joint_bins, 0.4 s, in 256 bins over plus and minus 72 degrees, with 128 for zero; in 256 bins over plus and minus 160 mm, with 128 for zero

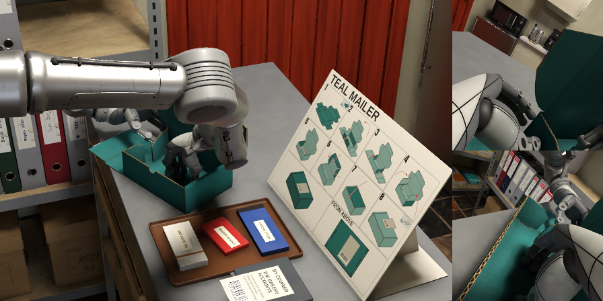R joints 75 37 -121 70 -8 28 74, 620 -85 878, 0 0 -100, 0 100 0, 45, tips 14 21 134, 26 83 135, 7 81 135, -11 83 132. L joints 19 20 -25 85 69 -29 29, 673 66 905, 5 -91 -41, -100 -5 -1, 25, tips 15 -31 134, 25 -72 135, 6 -72 135, -11 -70 132. Torso joints 875. Base. Camera -217 -1164 1864, 56 62 -55, 74 -67 0

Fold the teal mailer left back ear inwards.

128 128 128 128 128 128 128 110 127 127 128 128 129 128 128 128 128 128 128 128 120 145 134 139 148 124 119 99 127 130 128 128 126 128 128 126 128 128 124 128 128 128 128 128
